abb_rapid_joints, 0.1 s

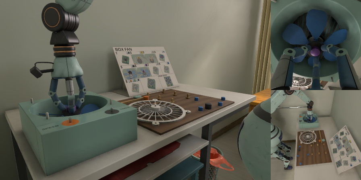R joints -30 45 86 -5 44 49, 482 288 87, 0 -1 -100, 96 -26 0, 33, tips 0 -24 147, 22 13 147, -20 13 147. Torso joints 305. Base. Camera -65 481 255, 75 -62 -22, -64 -77 -2
MoveAbsJ [-30.4,45.5,86.4,-4.7,43.8,48.9], vmax, fine, tool0;
g_MoveTo 32.5;
Set_thumb [0.0,-23.9,146.7];
Set_index [21.9,12.9,147.0];
Set_middle [-19.9,12.5,146.8];
Set_torso [305.4];
Set_base [0.0,0.0,0.0];

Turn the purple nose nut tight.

MoveAbsJ [-30.4,45.9,86.5,-4.7,43.3,52.3], vmax, fine, tool0;
g_MoveTo 33.7;
Set_thumb [0.0,-24.0,146.7];
Set_index [21.1,13.1,146.7];
Set_middle [-24.0,10.5,148.1];
